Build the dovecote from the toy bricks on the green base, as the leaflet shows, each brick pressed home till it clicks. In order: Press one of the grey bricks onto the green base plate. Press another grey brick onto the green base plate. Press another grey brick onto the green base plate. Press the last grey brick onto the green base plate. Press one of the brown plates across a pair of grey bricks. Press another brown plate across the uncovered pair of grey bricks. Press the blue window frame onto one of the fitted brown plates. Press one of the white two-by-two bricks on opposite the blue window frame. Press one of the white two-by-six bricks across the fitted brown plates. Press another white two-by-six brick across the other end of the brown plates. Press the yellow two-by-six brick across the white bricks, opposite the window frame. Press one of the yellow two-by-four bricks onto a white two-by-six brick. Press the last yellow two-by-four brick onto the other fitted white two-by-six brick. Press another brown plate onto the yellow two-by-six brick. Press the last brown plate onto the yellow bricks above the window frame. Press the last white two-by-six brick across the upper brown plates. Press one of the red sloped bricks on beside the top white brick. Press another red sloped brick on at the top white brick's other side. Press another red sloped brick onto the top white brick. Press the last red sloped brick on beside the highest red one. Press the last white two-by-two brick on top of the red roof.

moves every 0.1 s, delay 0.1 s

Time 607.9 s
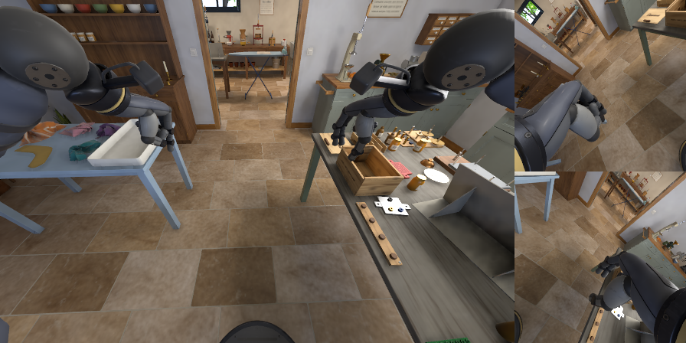C544 R552560331500600500486500599043t515518624i524576626m506576626r490540566l478539560e625527272 L449559330500600500486500401000t521456580i517452625m506456574r490460566l478461560e379551287 E500543

B571501502
B571500501
B569500499
B565500500
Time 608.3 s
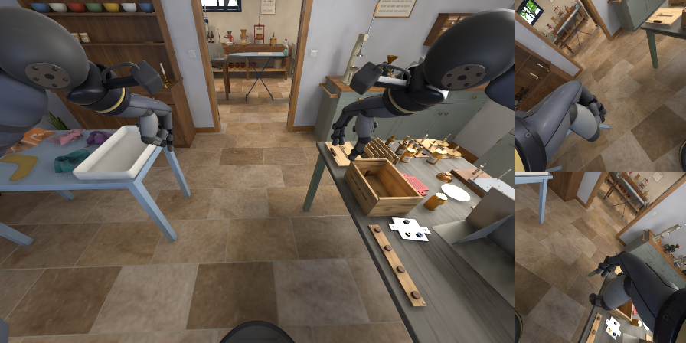C544 R552560331500600500486500599043t515518624i524576626m506576626r490540566l478539560e626527269 L449559330500600500486500401000t521456580i517452625m506456574r490460566l478461560e379551283 E500543

B561501501
B556500501
B550500499
B543500499
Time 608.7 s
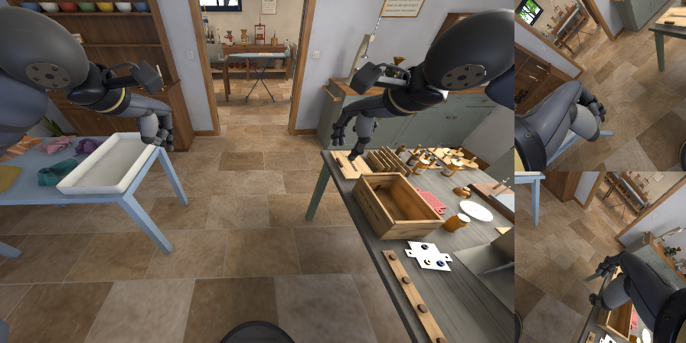C544 R552560330500600499486501599043t515518624i524576626m506576626r490540566l478539560e626527270 L449559330500600500486500401000t521456580i517452625m506456574r490460566l478461560e379551285 E500543

B536500500
B528500500
B519500500
B510500500
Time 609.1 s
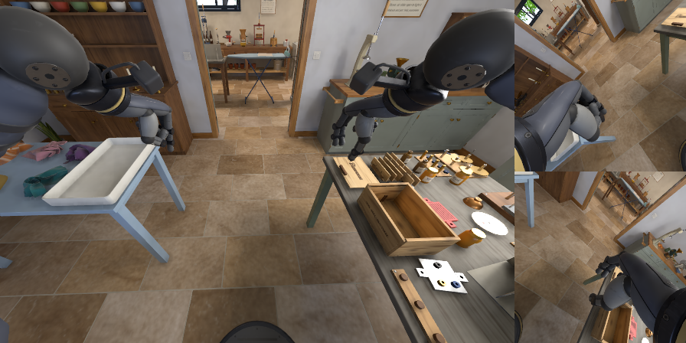C544 R552560330500600499486501599043t515518624i524576626m506576626r490540566l478539560e625527268 L449560330500600500486500401000t521456580i517452625m506456574r490460566l478461560e379551283 E500543

B504500497
B502500492
B504500485
B508500478
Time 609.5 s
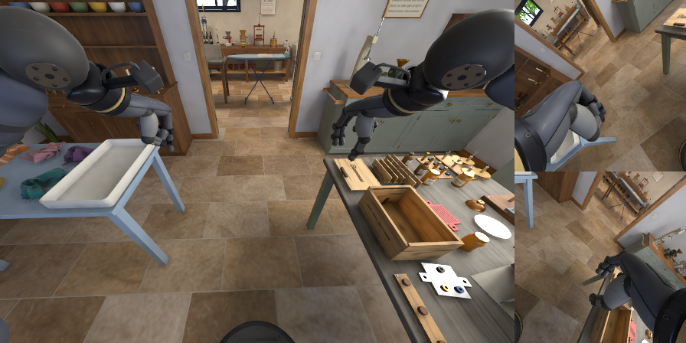C543 R552560331500600500486500599043t515518624i524576626m506576626r490540566l478539560e626528269 L449559330500600500486500401000t521456580i517452625m506456574r490460566l478461560e380551285 E500543

R502501502 L502501503 B512500472
B514500465
B516500459
B519500453
